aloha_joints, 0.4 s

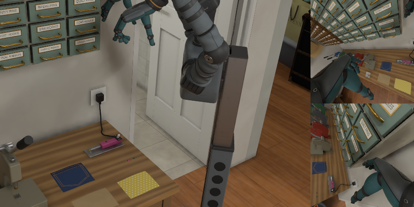R joints 150 5 -94 69 -68 97 -115, 380 50 593, 0 0 -100, 100 0 0, 96, tips 15 -12 123, 21 106 124, 4 106 125, -13 107 122, -28 104 102. L joints 21 138 18 68 134 -103 -2, 266 373 653, 0 0 -100, -100 0 0, 81, tips 15 12 123, 17 -106 124, 4 -62 110, -12 -64 115, -26 -79 109. Torso joints 789. Camera 58 1615 1174, 8 -86 -51, -99 -14 7
[0.367, 2.405, 0.321, 1.183, 2.343, -1.790, -0.038, 0.84, 0.015, 0.012, 0.123, 0.017, -0.106, 0.124, 0.004, -0.062, 0.110, -0.012, -0.064, 0.115, -0.026, -0.079, 0.109, 2.622, 0.086, -1.635, 1.204, -1.182, 1.687, -2.014, 1.00, 0.015, -0.012, 0.123, 0.021, 0.106, 0.124, 0.004, 0.106, 0.125, -0.013, 0.107, 0.122, -0.028, 0.104, 0.102, 0.789]

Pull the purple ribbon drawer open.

[0.368, 2.405, 0.321, 1.183, 2.343, -1.790, -0.038, 0.75, 0.015, 0.012, 0.123, 0.016, -0.106, 0.124, 0.006, -0.043, 0.075, -0.010, -0.040, 0.067, -0.022, -0.038, 0.061, 2.622, 0.086, -1.635, 1.204, -1.182, 1.687, -2.014, 1.00, 0.015, -0.012, 0.123, 0.021, 0.106, 0.124, 0.004, 0.106, 0.125, -0.013, 0.107, 0.122, -0.028, 0.104, 0.102, 0.789]
